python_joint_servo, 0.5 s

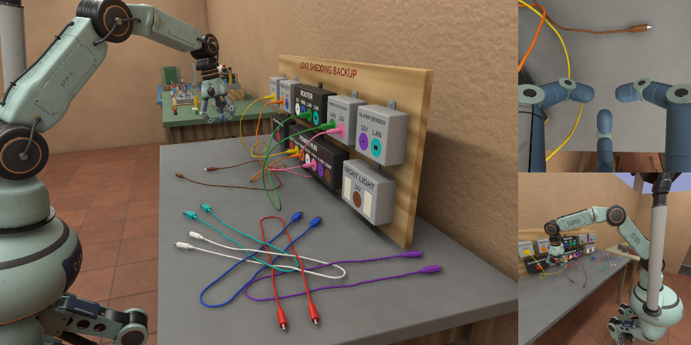R joints -40 31 70 -17 68 -92, 483 344 155, 14 -7 -99, -72 67 -16, 27, tips 0 -21 133, 19 11 133, -18 11 133. Torso joints 171. Base. Camera 319 -869 424, 22 91 -35, 97 -25 -4
arm.servo_j([-0.689, 0.537, 1.222, -0.293, 1.183, -1.613])
arm.gripper.move(0.027)
arm.move_thumb(0.000, -0.021, 0.133)
arm.move_index(0.019, 0.011, 0.133)
arm.move_middle(-0.018, 0.011, 0.133)
torso.move(0.171)
base.move(0.000, 0.000, 0.000)

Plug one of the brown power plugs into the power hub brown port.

arm.servo_j([-0.494, 0.747, 0.985, 0.084, 1.505, -1.573])
arm.move_thumb(0.000, -0.022, 0.133)
arm.move_index(0.019, 0.011, 0.132)
arm.move_middle(-0.019, 0.011, 0.132)
